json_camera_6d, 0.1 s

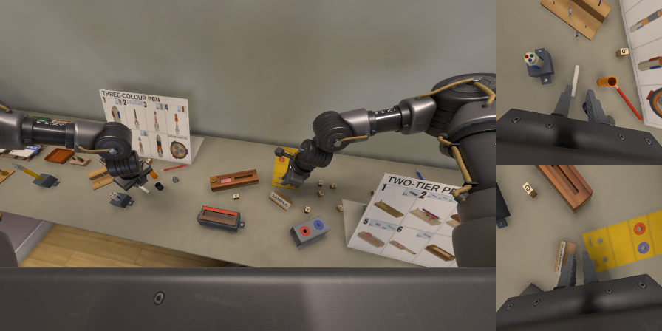R 143 60 653, -23 45 86, 28 -82 50, 14. L -439 65 673, -35 34 87, 57 -67 49, 27. Base. Head 0 54. Camera 661, 0 -59 -81
{"right": {"position": [0.143, 0.060, 0.653], "rotation": [-0.933, -0.355, -0.060, 0.280, -0.820, 0.500], "gripper": 0.014}, "left": {"position": [-0.439, 0.065, 0.673], "rotation": [-0.749, -0.662, -0.036, 0.565, -0.666, 0.486], "gripper": 0.027}, "base": [0.000, 0.000, 0.000], "head": [0.001, 0.941]}

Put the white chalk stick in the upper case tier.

{"right": {"position": [0.143, 0.060, 0.653], "rotation": [-0.933, -0.355, -0.060, 0.280, -0.820, 0.500], "gripper": 0.014}, "left": {"position": [-0.456, 0.077, 0.686], "rotation": [-0.768, -0.637, -0.061, 0.531, -0.687, 0.496], "gripper": 0.027}, "base": [0.000, 0.000, 0.000], "head": [0.001, 0.940]}
